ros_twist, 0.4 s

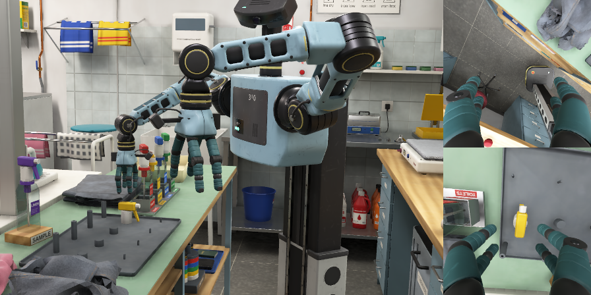R 303 -535 131, -1 0 -100, 48 88 0, 63, tips 19 -40 131, 19 40 131, -19 40 131, -19 -40 131. L 429 367 362, 0 0 -100, 0 -100 0, 112, tips 19 66 131, 19 -66 131, -19 -66 131, -19 66 131. Base. Camera 848 1353 599, -43 -89 -16, -90 43 2

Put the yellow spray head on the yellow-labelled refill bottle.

right_twist: {linear: {x: 0.005, y: 0.006, z: -0.023}, angular: {x: 0.00, y: 0.00, z: -0.12}}
right_gripper: {position: 0.064}
right_thumb: {thumb_x: 0.000, thumb_y: 0.000, thumb_z: 0.000}
right_index: {index_x: 0.000, index_y: 0.000, index_z: 0.000}
right_middle: {middle_x: 0.000, middle_y: 0.000, middle_z: 0.000}
right_ring: {ring_x: 0.000, ring_y: 0.000, ring_z: 0.000}
left_twist: {linear: {x: 0.000, y: 0.000, z: 0.000}, angular: {x: 0.00, y: 0.00, z: 0.00}}
left_gripper: {position: 0.112}
left_thumb: {thumb_x: 0.000, thumb_y: 0.000, thumb_z: 0.000}
left_index: {index_x: 0.000, index_y: 0.000, index_z: 0.000}
left_middle: {middle_x: 0.000, middle_y: 0.000, middle_z: 0.000}
left_ring: {ring_x: 0.000, ring_y: 0.000, ring_z: 0.000}
cmd_vel: {linear: {x: 0.000, y: 0.000}, angular: {z: 0.000}}
